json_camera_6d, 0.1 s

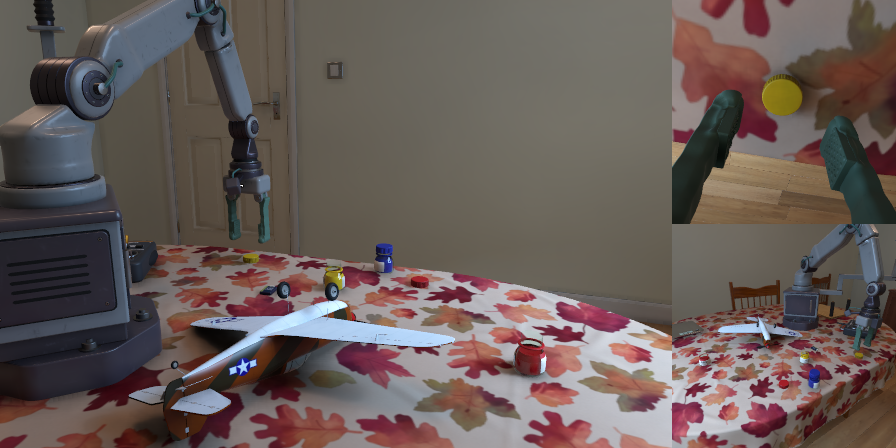R -179 20 1123, 1 97 25, -92 -9 39, 53. Camera 1115, 0 -97 -25
{"arm": {"position": [-0.179, 0.020, 1.123], "rotation": [-0.396, 0.233, -0.888, -0.918, -0.089, 0.386], "gripper": 0.053}}

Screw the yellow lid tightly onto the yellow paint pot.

{"arm": {"position": [-0.178, 0.044, 1.128], "rotation": [-0.397, 0.234, -0.888, -0.918, -0.089, 0.387], "gripper": 0.053}}
